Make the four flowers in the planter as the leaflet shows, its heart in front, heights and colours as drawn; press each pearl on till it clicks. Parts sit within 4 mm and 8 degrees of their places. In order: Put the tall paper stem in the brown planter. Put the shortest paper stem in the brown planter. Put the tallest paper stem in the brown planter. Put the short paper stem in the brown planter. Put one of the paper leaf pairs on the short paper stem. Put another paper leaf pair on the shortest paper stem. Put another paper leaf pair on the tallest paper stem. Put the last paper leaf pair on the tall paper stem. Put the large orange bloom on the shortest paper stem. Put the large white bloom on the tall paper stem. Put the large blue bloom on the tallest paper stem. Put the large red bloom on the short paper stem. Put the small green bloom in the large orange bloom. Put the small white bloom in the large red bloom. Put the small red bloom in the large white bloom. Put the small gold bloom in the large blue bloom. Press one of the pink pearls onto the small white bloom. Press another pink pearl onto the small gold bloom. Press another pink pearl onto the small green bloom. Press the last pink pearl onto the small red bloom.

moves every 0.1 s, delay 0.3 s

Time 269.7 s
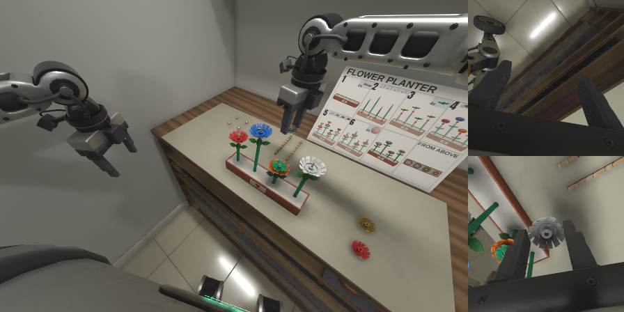C547 R536570342500600499583500556040e577511286 L419584323500600500511500599078e370529269

R467497507
R466499492501499499500
R466500477
R468502468
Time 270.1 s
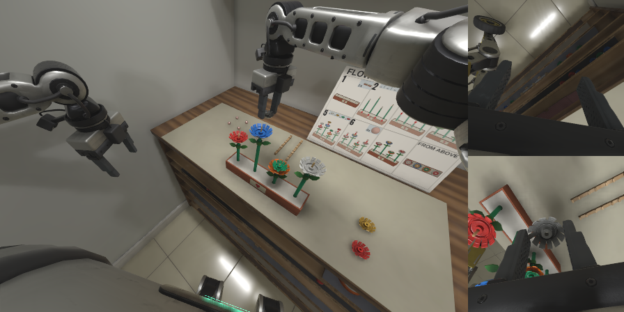C547 R520567357499600500583501556040e552515292 L419584323500600500511500599078e370529269

R471505466
R480508476499500501500
R492510490
R499508499
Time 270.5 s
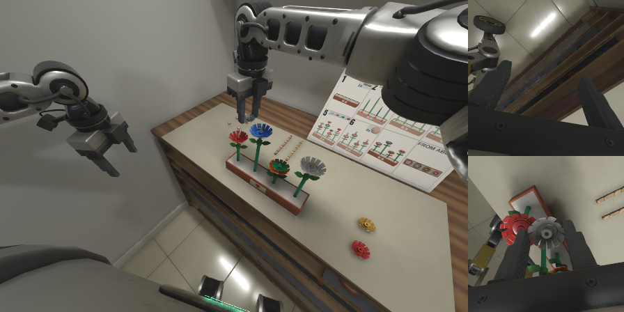C547 R505567349501600501583499556040e550512292 L419584323500600500511500599078e370529269

hold
R500501500
hold
hold
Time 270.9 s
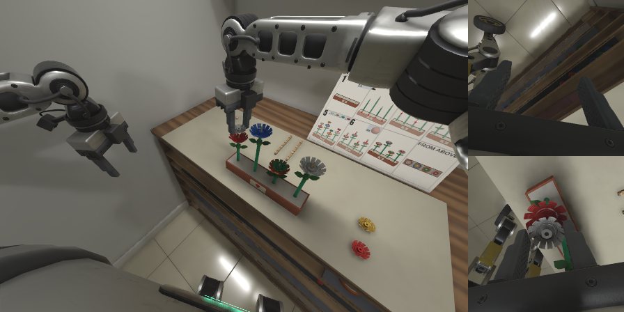C547 R499570342500600500583500556040e551513292 L419584323500600500511500599078e370529269

R501502500
R500504500
R500506500
R499507500
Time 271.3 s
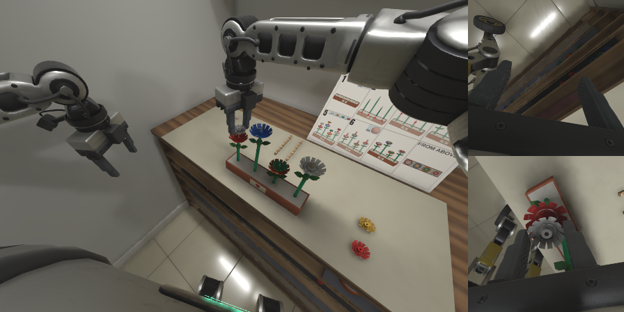C547 R499571342500600500583500556040e551513292 L419584323500600500511500599078e370529269

R500508500
R500507500
R500505500
hold
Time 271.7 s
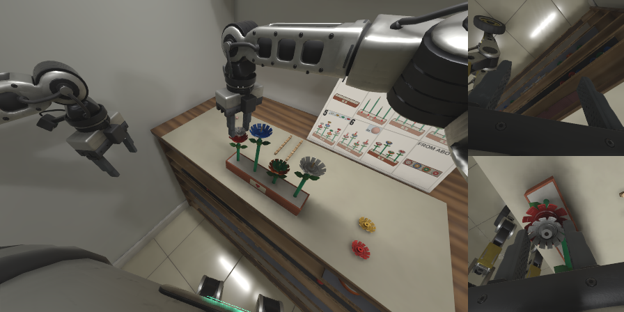C547 R499573342500600500583500556040e551514292 L419584323500600500511500599078e370529269

hold
R500499500500500500510
R500499500500500500508
hold
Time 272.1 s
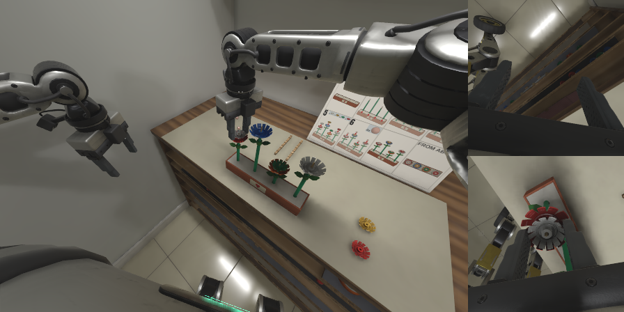C547 R499575342500600500583500556040e551515293 L419584323500600500511500599078e370529269

R500492500
R500480500
R500465500
R500454500
